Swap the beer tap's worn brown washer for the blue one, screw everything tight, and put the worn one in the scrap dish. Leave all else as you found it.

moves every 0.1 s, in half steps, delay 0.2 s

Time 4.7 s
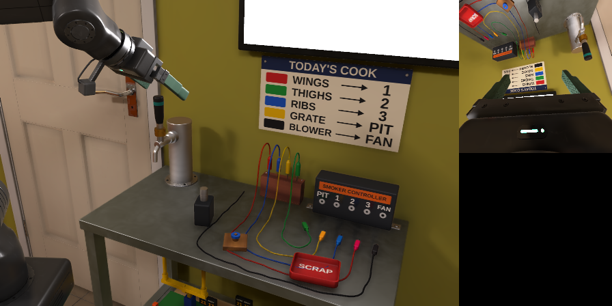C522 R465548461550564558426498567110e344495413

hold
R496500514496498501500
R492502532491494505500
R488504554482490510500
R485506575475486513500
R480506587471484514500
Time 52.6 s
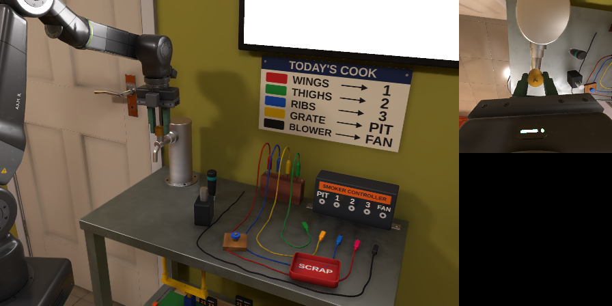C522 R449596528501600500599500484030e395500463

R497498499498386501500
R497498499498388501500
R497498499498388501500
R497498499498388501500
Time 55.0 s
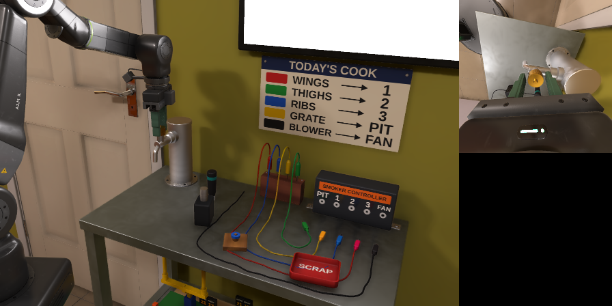C522 R449596528500600500530500595041e395500463

R497498499500614500500
R499498498500614500500
R499498498500612500500
R497498499500612500500
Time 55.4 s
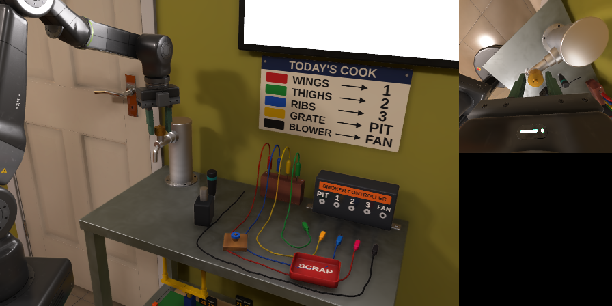C522 R449596528500600500591500541041e395500463

R497498499500612500500
R497500499500612500500
R499500498500612500500
R499498498500612500500
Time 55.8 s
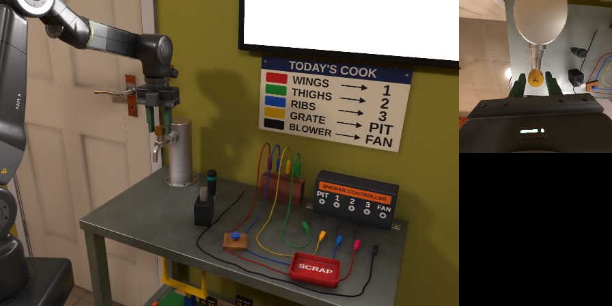C522 R449596528500600500592500460041e395500463

R499498498500612500500
R497498499500612500500
R497498499500612500500
R497498497500612500500
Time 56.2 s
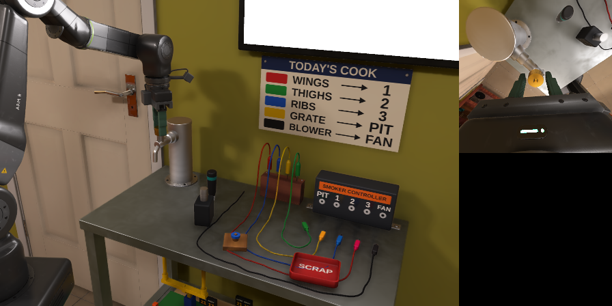C522 R449596528500600500533500405041e396500463

R499498496500614500500
R499498498499614498500
R497498499499612498500
R497500499500612500500
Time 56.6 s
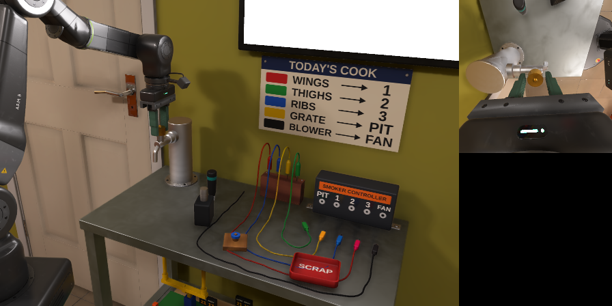C522 R449596528499600500451500413041e396500463

R499498498502612499500
R499498498500612500500
R497498499500604500500
R497500499500566500500
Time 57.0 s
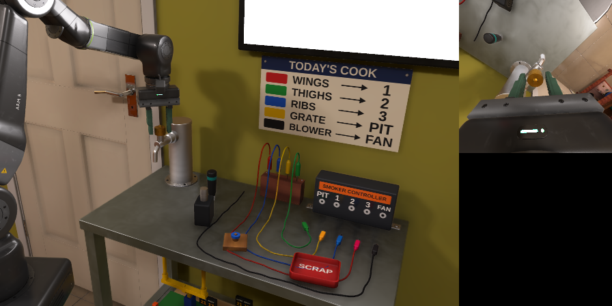C522 R449596528500600500403500477041e396500463

hold
R499498498500504500500
R499498498499500498460
hold
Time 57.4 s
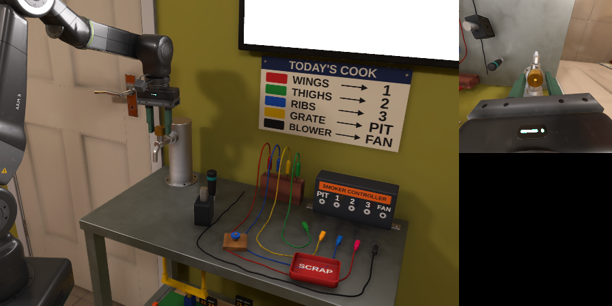C522 R449596528499600500404499527041e396500463

R497498499
hold
hold
hold
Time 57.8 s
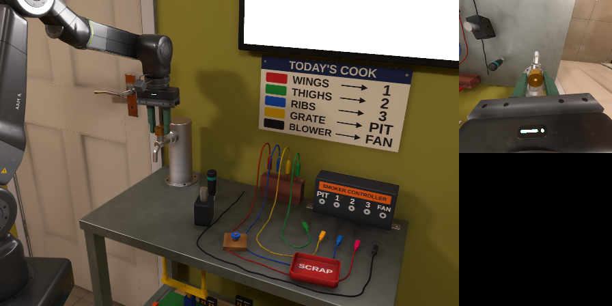C522 R449596528500600500404500527030e395500463

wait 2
R497496499500454500500
R497494499500408500500
R497494499501388502500
R497492499501388502500
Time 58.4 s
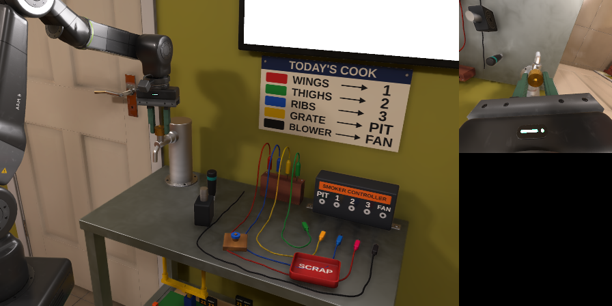C522 R449596528500600500400500504030e395500463

R497492499501388502500
R497492499501388502500
R497492499501386502500
R497492499500386500500
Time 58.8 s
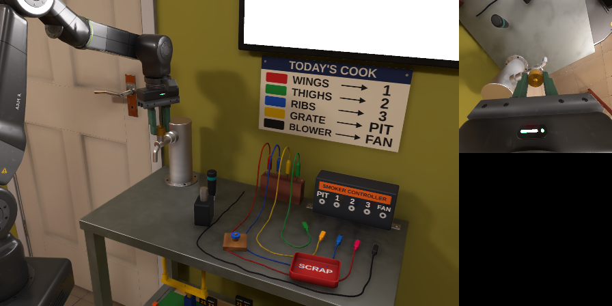C522 R449596528500600500429500429030e395500463

R497492499500388500500
R497492499500388500500
R497492499500388500500
R497492499500388500500
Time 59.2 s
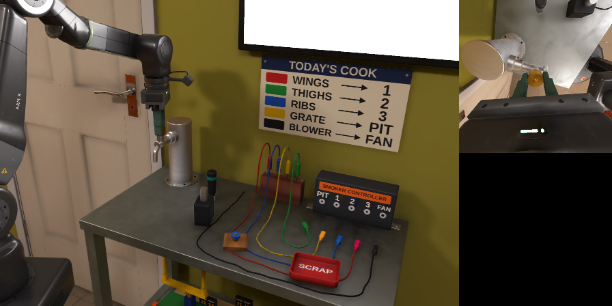C522 R449596528500600500505500400030e395500462

R497492499500388500500
R497492499500386500500
R497492499500386500500
R497492499500388500500
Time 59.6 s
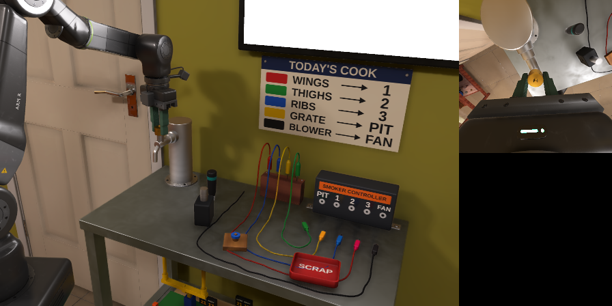C522 R449596528500600500577500437030e395500462

R497492499500388500500
R497492499500388500500
R497492499500388500500
R497492499500386500500
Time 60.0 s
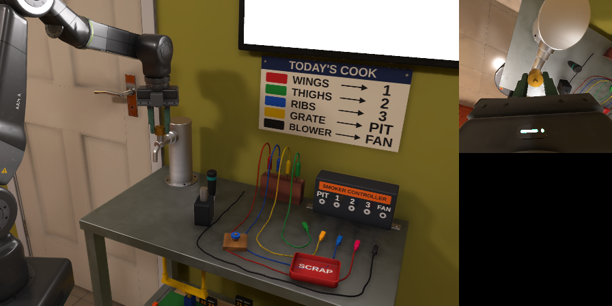C522 R449596528500600500599500515030e395500462

R497494499500386500500
R499500498500388500500
R499500496500388500500
R497498497500388500500
